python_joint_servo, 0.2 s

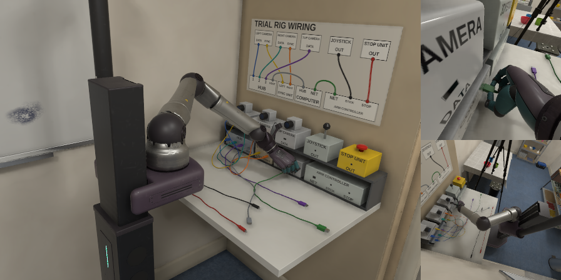R joints -41 78 -51 83 13 20 114, 682 -33 36, 49 2 -87, 4 -100 0, 5, tips 16 33 106, 18 61 109, 6 45 63, -10 44 55, -22 42 51. Torso joints 722. Base. Camera -447 -806 683, 60 71 -36, 77 -64 4
arm.servo_j([-0.709, 1.355, -0.898, 1.447, 0.234, 0.350, 1.994])
arm.gripper.move(0.005)
arm.move_thumb(0.016, 0.033, 0.106)
arm.move_index(0.018, 0.061, 0.109)
arm.move_middle(0.006, 0.045, 0.063)
arm.move_ring(-0.010, 0.044, 0.055)
arm.move_little(-0.022, 0.042, 0.051)
torso.move(0.722)
base.move(0.000, 0.000, 0.000)

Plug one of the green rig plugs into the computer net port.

arm.servo_j([-0.711, 1.351, -0.894, 1.458, 0.234, 0.339, 1.990])
arm.gripper.move(0.007)
arm.move_thumb(0.016, 0.030, 0.106)
arm.move_index(0.018, 0.064, 0.109)
arm.move_ring(-0.010, 0.043, 0.056)
